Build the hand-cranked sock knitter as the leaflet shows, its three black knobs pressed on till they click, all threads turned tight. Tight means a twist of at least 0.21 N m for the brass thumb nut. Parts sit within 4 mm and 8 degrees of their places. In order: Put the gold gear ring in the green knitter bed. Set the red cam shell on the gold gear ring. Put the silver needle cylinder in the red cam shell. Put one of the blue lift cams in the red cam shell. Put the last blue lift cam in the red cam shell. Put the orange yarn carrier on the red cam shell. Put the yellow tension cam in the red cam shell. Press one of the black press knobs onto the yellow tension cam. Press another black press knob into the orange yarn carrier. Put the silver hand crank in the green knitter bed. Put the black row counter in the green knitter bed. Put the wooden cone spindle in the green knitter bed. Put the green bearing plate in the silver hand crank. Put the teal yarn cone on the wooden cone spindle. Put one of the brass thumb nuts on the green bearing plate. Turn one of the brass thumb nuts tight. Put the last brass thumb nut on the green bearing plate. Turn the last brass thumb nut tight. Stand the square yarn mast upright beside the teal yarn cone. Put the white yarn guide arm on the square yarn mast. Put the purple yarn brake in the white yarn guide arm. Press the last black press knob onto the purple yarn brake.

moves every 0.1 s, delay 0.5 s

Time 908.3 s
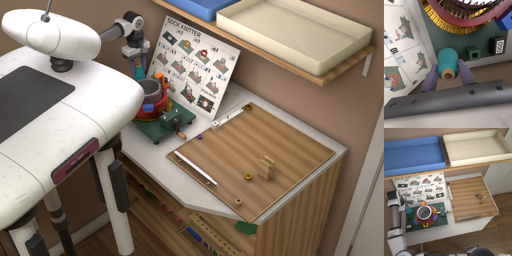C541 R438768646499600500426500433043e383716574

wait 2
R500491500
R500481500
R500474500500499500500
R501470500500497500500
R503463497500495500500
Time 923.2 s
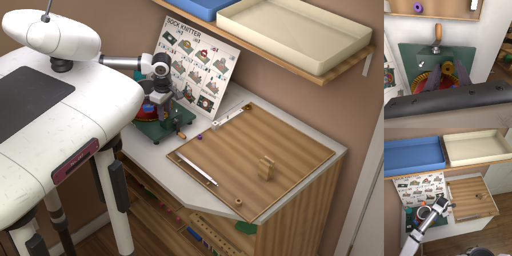C541 R469772576499600501457501410033e379712571

R500500500501443499500
R500500500501442499500
R500500500501442499500
R500500500501442499500e500501500
R500500500501443499500e500507502
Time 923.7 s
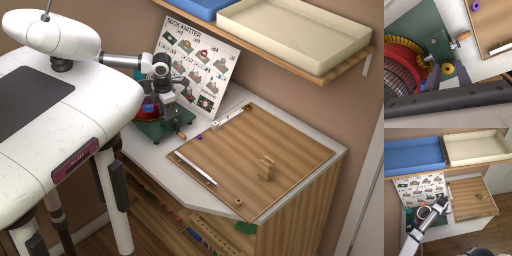C541 R469772576499600502556502417033e379705570

R500500500500443499500
R500500500500442499500e500500500
R500500500501446499500e498505501
R500500500500466500500
R500500500500487500500
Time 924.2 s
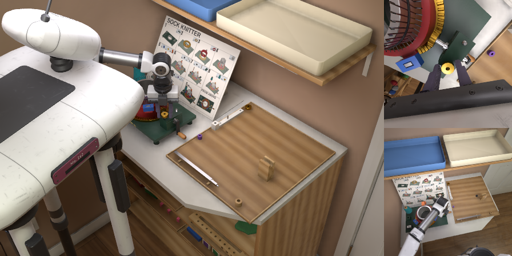C541 R469772576499600502600501508033e380699568

hold
R500500500500500500467
hold
hold
hold
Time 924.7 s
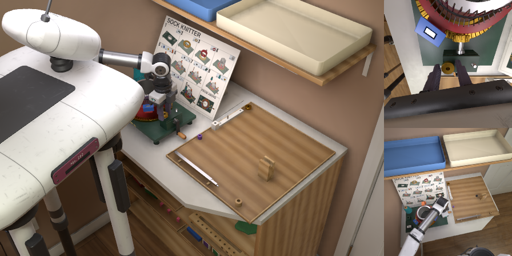C541 R469772576499600502555499583033e380700568

hold
hold
hold
hold
R500500500500523500500
